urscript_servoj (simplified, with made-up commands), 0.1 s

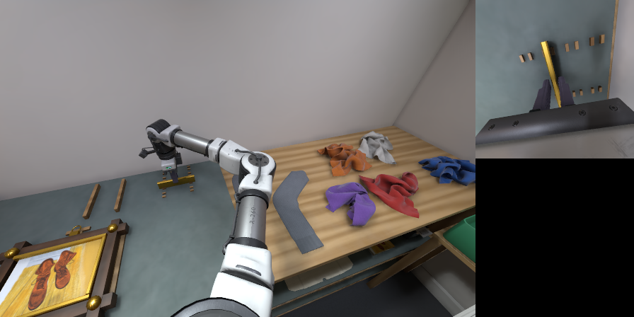R joints 34 89 -87 82 -91 93 -42, 824 70 894, 0 -1 -100, 100 0 0, 17. Torso joints 625. Base. Camera 251 -25 1427, 74 -23 -64, -30 -96 0
servoj([0.5929, 1.5543, -1.5207, 1.4329, -1.5960, 1.6276, -0.7309])
rq_move(216)
set_torso([0.625])
set_base([0.000, 0.000, 0.0000])

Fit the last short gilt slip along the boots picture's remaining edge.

rq_move(255)
set_base([0.000, 0.000, 0.0001])
